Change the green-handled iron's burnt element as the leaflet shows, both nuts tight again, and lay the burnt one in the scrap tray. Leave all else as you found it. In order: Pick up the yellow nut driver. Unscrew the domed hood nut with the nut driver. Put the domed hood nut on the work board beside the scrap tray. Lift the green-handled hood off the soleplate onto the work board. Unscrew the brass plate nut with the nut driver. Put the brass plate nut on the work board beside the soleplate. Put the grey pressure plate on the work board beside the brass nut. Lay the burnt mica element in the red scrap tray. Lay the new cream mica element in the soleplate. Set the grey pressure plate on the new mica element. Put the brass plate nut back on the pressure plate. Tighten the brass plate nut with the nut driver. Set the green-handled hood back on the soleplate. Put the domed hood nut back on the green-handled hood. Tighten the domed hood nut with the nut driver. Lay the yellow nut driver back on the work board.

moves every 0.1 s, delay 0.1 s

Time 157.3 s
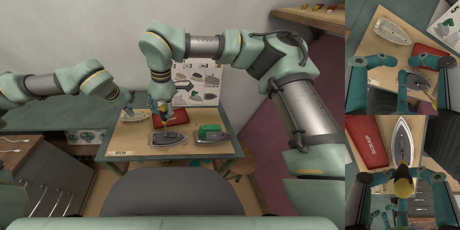C548 R490583329500600500461500408025t500480645i519510645m482510645e559528322 L448591345502588548548457577023t500520632i517491632m483490632e380545299

R501498499500435500500
R501498499500436500500
R501498499500436500500t500527484i463482471m535480472
R501498498500435501500e500496499
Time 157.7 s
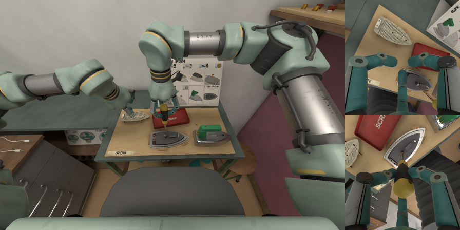C548 R490583329500600500542500409025t500480645i519510645m482510645e559524320 L448591345502588548548457577023t500520632i517491632m483490632e380545299

R501498498500435501500
R501498498500435501500
R501498499501435500500
R501499499501435500500
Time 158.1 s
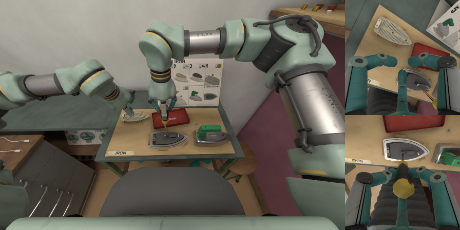C548 R490583328500600500595500469025t500480645i518510645m482510645e559521320 L448591345502588548548457577023t500520632i517491632m483490632e380545299

R501499499500435500500
R502499499500435500500
R502498499500435500500
R502498498500435500500
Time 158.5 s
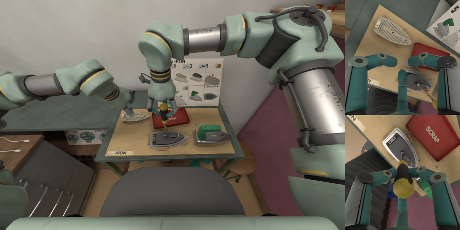C548 R490583329500600500587500550025t500480645i518510645m482510645e559518319 L448591345502588548548457576023t500520632i517491632m483490632e380545299

R501499499500435500500
R501499498500435500500t500521489i470485480m529485481
R501499499500435500500t500507497i489494495m511494495
R501499499500439500500t500499500i501500500m499500500
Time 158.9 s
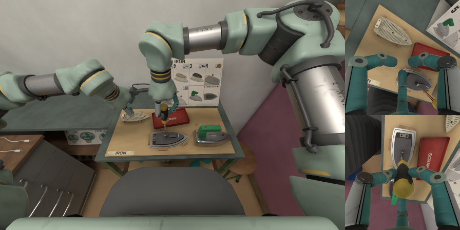C548 R490583329500600500522500598025t500480645i518510645m482510645e559516318 L448591345502588548548457577023t500520632i517491632m483490632e380545299

R501499499500458500500t500498500i501501500m498501500
Rt500498500i502502500m498501500
R501498499500495500500t500497500i502502500m498501500
Ri502501500
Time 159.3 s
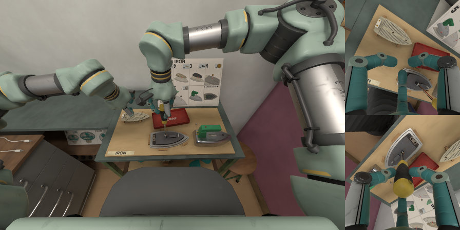C548 R490583329500600500465500594031t500477645i521511646m479512646e559515317 L448591345502588548548457576023t500520632i517491632m483490632e380545299

Ri502501500m498501500
R501499498t500498500i502501500m498502500
R501499498500511500500t500497501i503502501m497502501
R501499498500532500500t500497501
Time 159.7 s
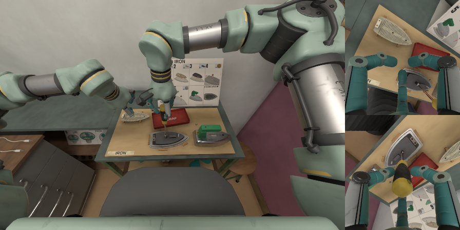C548 R490583329500600500465500594036t500475645i523513646m477513646e559515317 L448591345502588548548457577023t500520632i517491632m483490632e380545299

R501499499500552500500t500497501e501509503
R501499499500562500500
R502499499500564500500
R501498499500565500500
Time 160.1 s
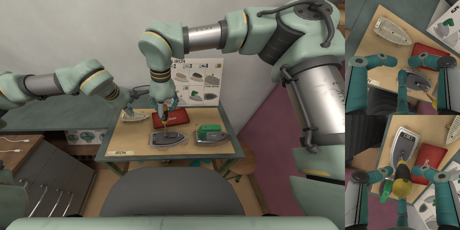C548 R490583329500600500518500598041t500471646i525514646m475514647e559517318 L448591345502588548548457577023t500520632i517491632m483490632e380545299

R501499499500565501500
R501499498500565501500
R502499498500565500500
R502499499500565500500
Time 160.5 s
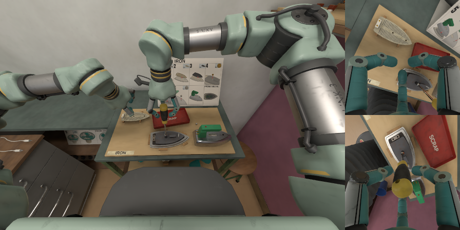C548 R490583329500600500585500553042t500471646i525514646m475514647e559518318 L448591345502588548548457576023t500520632i517491632m483490632e380545299

R501499499500565500500
R501499499500564500500
R501499498500564500500e499510504
R501499498500565500500
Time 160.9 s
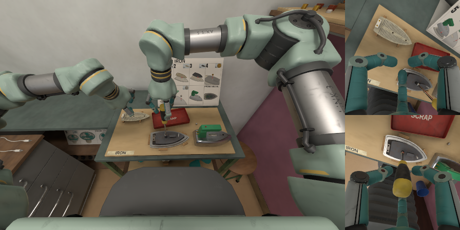C548 R490583329500600500596500473042t500471646i525514646m475514647e560520319 L448591345502588548548457576023t500520632i517491632m483490632e380545299

R501499498500565500500
R501499499500565500500
R501499499500565500500
R501499499500565500500
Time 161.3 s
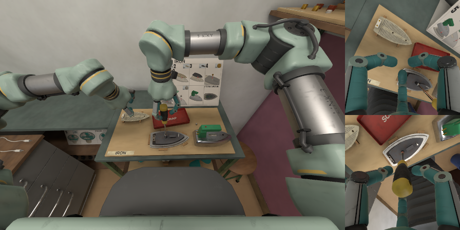C548 R490583329500600500546500411042t500471646i525514646m475514647e560524320 L448591345502588548548457577023t500520632i517491632m483490632e380545299

R501499499500565500500e499513504
R501499499500565500500
R501499498500564500500
R501498499500564500500
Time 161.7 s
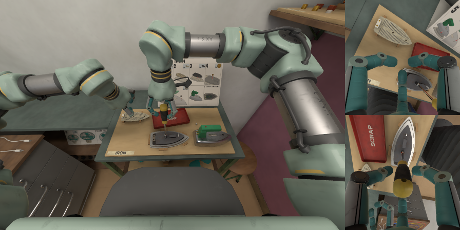C548 R490583329500600500465500406042t500471646i525514646m475514647e560528322 L448591345502588548548457576023t500520632i517491632m483490632e380545299

R501499498500565500500t500507500i496498500m505497500
R501499499500565500500t500510500
R501499499500544500500t500505500i496498500
R501499499500500500500t500504500i496498500m505497500e499504501
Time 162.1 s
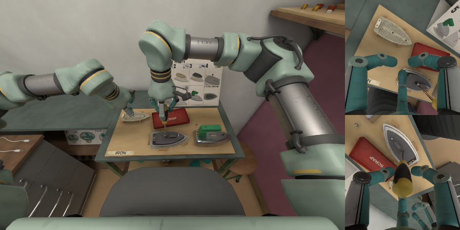C548 R490583329500600500407500463034t500476646i523513647m478513647e559532323 L448591345502588548548457577023t500520632i517491632m483490632e380545299

R501499498500461500500i496498500
R501499498500440500500t500505498i494496497m507496497
R502499498500436500500t500516492i480488488m521489487
R502499499500435500500t500525486i470482479m531483478
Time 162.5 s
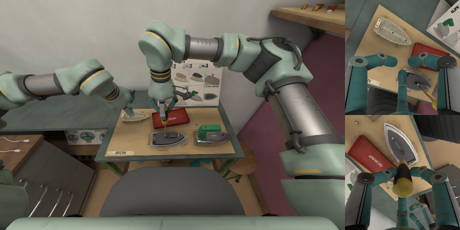C548 R490583329500600500420500440029t500479647i521512647m480511647e559531322 L448591345502588548548457577023t500520632i517491632m483490632e380545299

R501498499500435500500t500522488i472484482m528485481
R501498499500435500500
R501498499500435500500t500522488m529485481
R501498499500435501500i472484482
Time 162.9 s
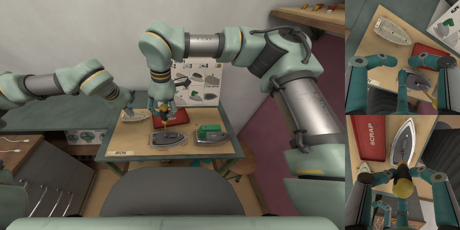C548 R490583329500600500490500401026t500481645i520511646m481510646e559526321 L448591345502588548548457577023t500520632i517491632m483490632e380545299

R501498498500435501500
R501498498500435500500
R501498499501435500500
R501498499501435500500
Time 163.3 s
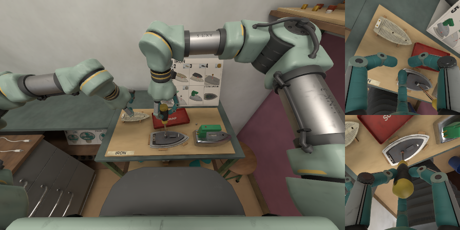C548 R490583328500600500567500425025t500481645i520511646m481510646e559522320 L448591345502588548548457577023t500520632i517491632m483490632e380545299

R502498499500436500500e500497499
R502498498500436500500
R501498499500435500500
R501498499500435500500
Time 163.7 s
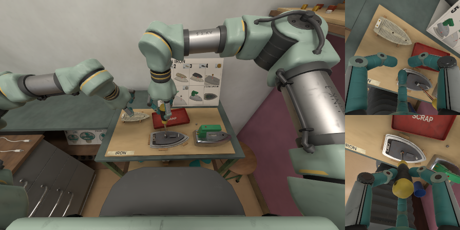C548 R490583329500600500600500498025t500481645i520511646m481510646e559520319 L448591345502588548548457576023t500520632i517491632m483490632e380545299

R501498499500435500500
R501498498500435500500
R501498498500435500500
R501498499500435500500
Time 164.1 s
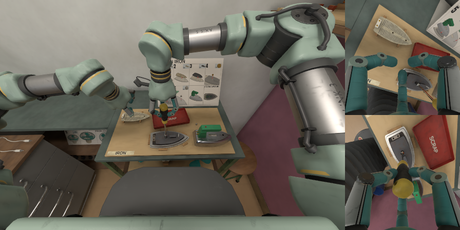C548 R490583329500600500569500573025t500481645i520511646m481510646e559518318 L448591345502588548548457577023t500520632i517491632m483490632e380545299

R501498499500435500500t500512494i483491491m517491491
R501498499500435500500t500501500i498499500m502499500
R501498498500446500500t500499500i501501500m499501500
R502499498500467500500t500498500i502501500m498501500
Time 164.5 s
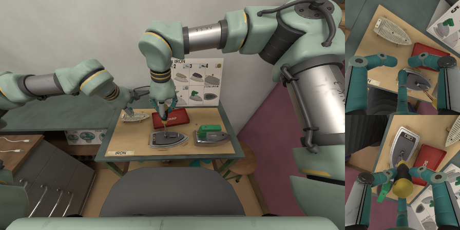C548 R490583329500600500492500600027t500480646i520511646m481510646e559515317 L448591345502588548548457577023t500520632i517491632m483490632e380545299

R501499499t500497499i503501499m498502499
Rt500494500i505502500m496503500
Rt500494500m496503500
Rt500495501i502502501
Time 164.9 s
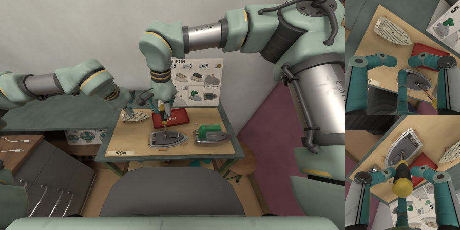C548 R490583329500600500464500593035t500476646i523513646m478512646e559515317 L448591345502588548548457576023t500520632i517491632m483490632e380545299

R502499498500511500500
R502499498500532500500
R501499499500552500500
R501499499500562500500
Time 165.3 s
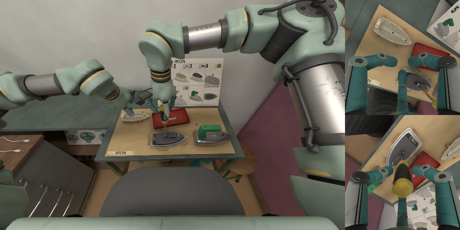C548 R490583329500600500479500598042t500471646i526515647m475514646e559515317 L448591345502588548548457577023t500520632i517491632m483490632e380545299

R501499499500565501500e501510504
R501499499500565501500
R501499499500565500500
R502499498500565500500
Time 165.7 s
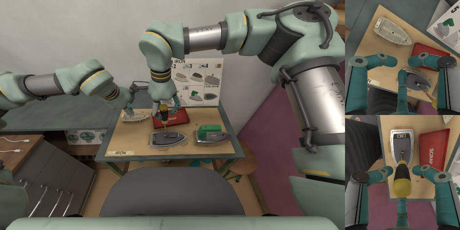C548 R490583329500600500556500583042t500471646i526515647m475514646e559517318 L448591345502588548548457577023t500520632i517491632m483490632e380545299

R501498498500565500500
R501498498500565500500
R501499499500565500500
R501500499500564500500
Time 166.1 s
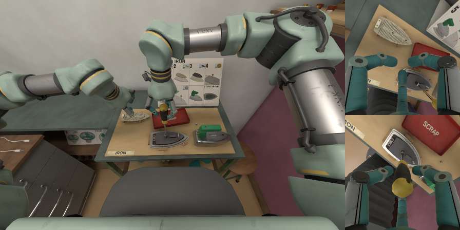C548 R490583329500600500599500515042t500471646i526515647m475514646e559519319 L448591345502588548548457576023t500520632i517491632m483490632e380545299

R501499499500564500500
R501498499500565500500e500511504
R501499498500565500500
R502499498500565500500
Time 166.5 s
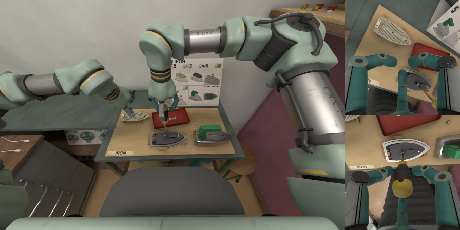C548 R490583329500600500578500437042t500471646i526515647m475514646e559522320 L448591345502588548548457577023t500520632i517491632m483490632e380545299

R501499499500565500500
R501499499500565500500
R501499499500565500500
R501499498500565500500
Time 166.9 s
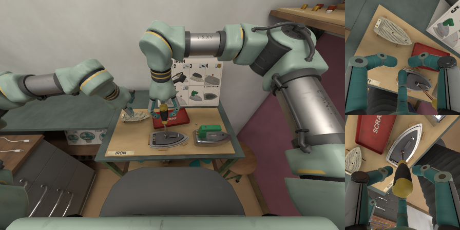C548 R490583329500600500506500400042t500471646i526515647m475514646e560525321 L448591345502588548548457576023t500520632i517491632m483490632e380545299

R501499498500565500500
R501499499500565500500e498515504
R501498499500564500500t500505500i496497500m504498500
R501499499500565500500
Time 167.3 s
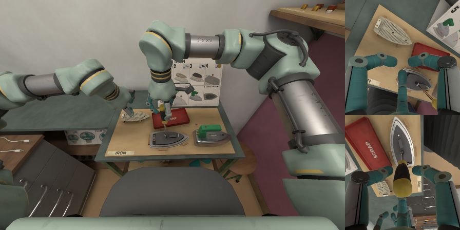C548 R490583329500600500430500428042t500471646i526515647m475514646e560529322 L448591345502588548548457577023t500520632i517491632m483490632e380545299

R501499499500544500500t500505500i495497500m504498500
R501499498500501500500t500505500i495497500m504498500
R501499498500461500500t500504500i495497500m504498500
R501499498500440500500t500501500i499499500m502499500
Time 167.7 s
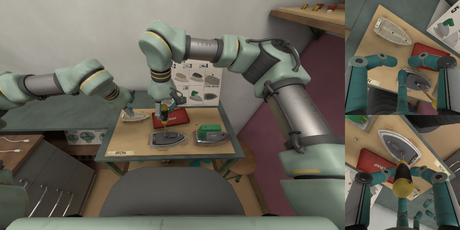C548 R490583329500600500404500474031t500477646i521512647m479512646e559533323 L448591345502588548548457577023t500520632i517491632m483490632e380545299

R501499499500435500500t500510495i486492492m514492493
R502499499500435500500t500521489i474485483m526485483
R502498499500435500500t500524487i470483479m530483479
R501498499500435500500
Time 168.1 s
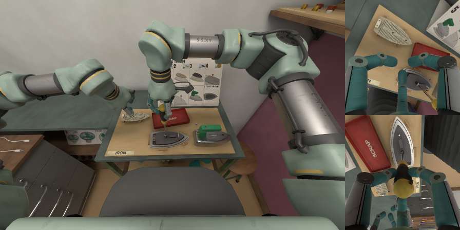C548 R490583329500600500450500413026t500480646i518510646m481510646e559528322 L448591345502588548548457576023t500520632i517491632m483490632e380545299

R501498499501435500500t500523487i470484479m530484480
R501498498500435501500
R501498498500435501500t500522488
R501498499500435500500e500497499
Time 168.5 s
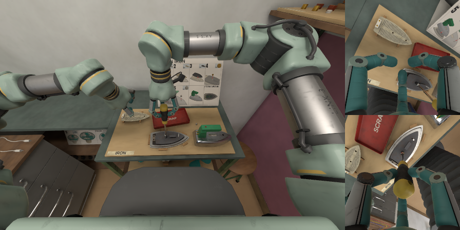C548 R490583329500600500531500405025t500481645i518510646m481510645e559523320 L448591345502588548548457577023t500520632i517491632m483490632e380545299

R501498499501435500500
R501498499500435500500
R501498499500435500500
R501498499500436500500
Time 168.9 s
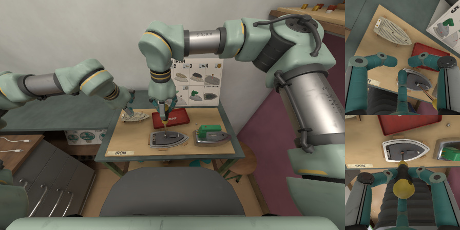C548 R490583329500600500591500459024t500481645i518510646m481510645e559521320 L448591345502588548548457577023t500520632i517491632m483490632e380545299

R501498498500435501500
R502498498500435500500i469484478
R502498499500435500500
R501498499500435500500
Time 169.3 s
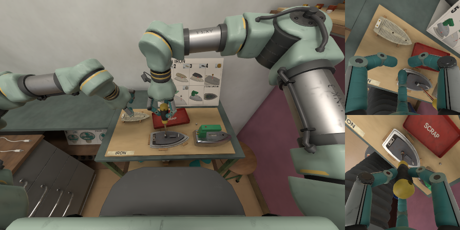C548 R490583329500600500592500539024t500481645i518510646m481510645e559518319 L448591345502588548548457577023t500520632i517491632m483490632e380545299

R501498499500435500500
R501498498500435500500
R501498498500435500500t500513494i481490490m518490490
R501498499500435500500t500501499i498499499m502499499
